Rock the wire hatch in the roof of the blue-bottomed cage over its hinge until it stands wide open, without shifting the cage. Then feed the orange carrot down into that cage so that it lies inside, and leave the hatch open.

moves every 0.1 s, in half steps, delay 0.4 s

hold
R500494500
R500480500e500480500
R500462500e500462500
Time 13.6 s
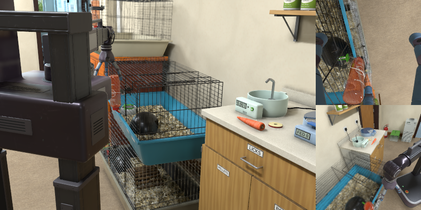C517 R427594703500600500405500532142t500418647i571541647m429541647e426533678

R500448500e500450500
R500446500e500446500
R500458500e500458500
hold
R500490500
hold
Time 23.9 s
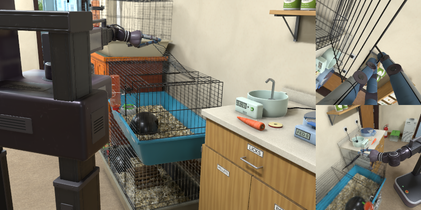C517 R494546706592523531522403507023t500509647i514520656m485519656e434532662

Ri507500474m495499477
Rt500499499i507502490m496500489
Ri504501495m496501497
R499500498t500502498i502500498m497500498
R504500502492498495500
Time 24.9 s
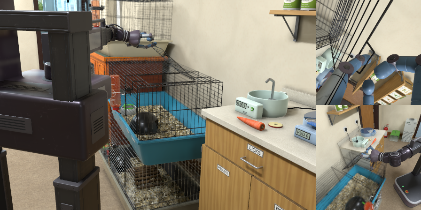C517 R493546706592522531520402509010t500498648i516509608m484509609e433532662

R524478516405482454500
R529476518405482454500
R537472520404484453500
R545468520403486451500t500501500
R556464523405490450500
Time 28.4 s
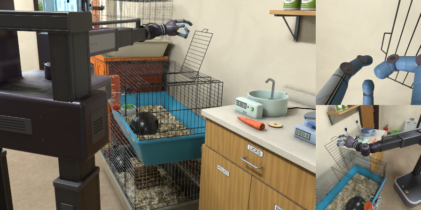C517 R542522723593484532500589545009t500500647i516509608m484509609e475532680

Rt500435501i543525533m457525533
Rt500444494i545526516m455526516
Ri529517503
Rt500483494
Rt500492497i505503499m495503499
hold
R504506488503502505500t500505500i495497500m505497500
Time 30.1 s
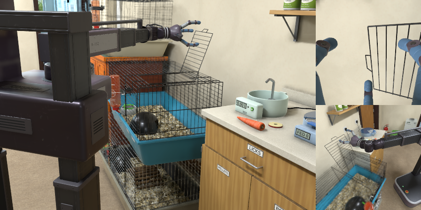C517 R550535703597505523482577560106t500436647i552530647m449529647e481532664

R548586373534530549500t500508500i490494500m510494500
R548588373534532549500t500509500i489494500m505497500
R549586372534534549500t500510500i495498500m505497500
R551586374535536551500t500512500i495497500m504498500
R551584374535538551500t500512500
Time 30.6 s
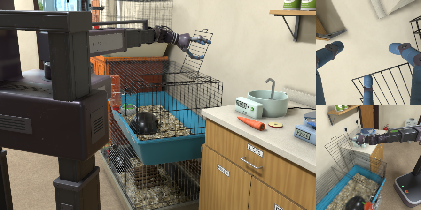C517 R560552678593534512471552580077t500447647i539522647m464521647e490532647

R550580377536538553500t500503499i493496499m506497499
R550576377536540553500t500502500i499499500m501500500
R549572380536540553500t500502500
R548566382536542553500i502501500
R546560386536542553500
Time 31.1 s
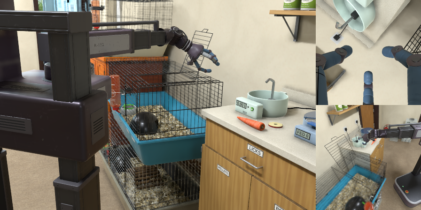C517 R569570652579561503479521595053t500464647i530517647m471517647e506532630

R544552390536540553500
R544544394535538551500
R543536400535536551500
R543528404534534549500
R542518410534532549500
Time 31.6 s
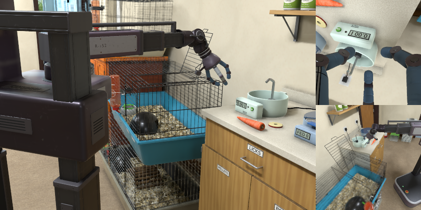C517 R578584629553584503505493600051t500466647i529516647m472517647e527532610

R541510413533528548500
R543502416535526547500
R544494418535522547500
R543486420536520544500
R543478420536516544500
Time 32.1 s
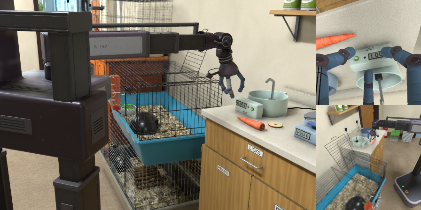C517 R585591610524596516534476591051t500466647i529516647m471517647e549532588

R544468422536512541500
R548460420538508540500
R549452419540504539500
R550446416540500536500
R551438414542496535500
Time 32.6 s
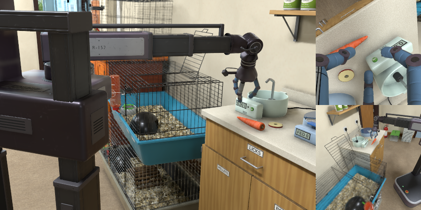C517 R593589594499593538555469578051t500466647i529516647m471517647e571532564

R549438419539494530500
R542442430534494526500
R530456449525494518500
hold
R506488487
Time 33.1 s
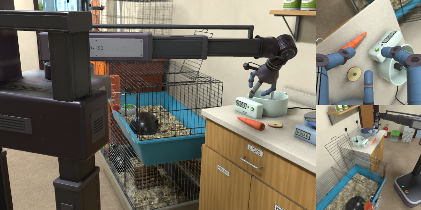C517 R602579579477576561564464568051t500466647i529516647m471517647e593532538

hold
hold
hold
hold
hold
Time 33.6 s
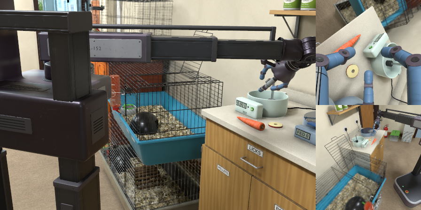C517 R606572571469564570566462565051t500466647i529516647m471517647e600532529

R501504502
R501512502e500514500
R500528500e500528500
R500544500e500542500
R500562500e497554502
R500572500e498560504
R500572500e498562504
R500568500503500501500e498562501
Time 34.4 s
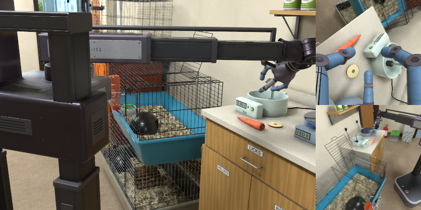C517 R606573571469564570566462565051t500466647i529516647m471517647e601533529

R500568500e498562501
R500568500e498562501
R500568500e498562501
R500568500e498562501
R500568500e500562500
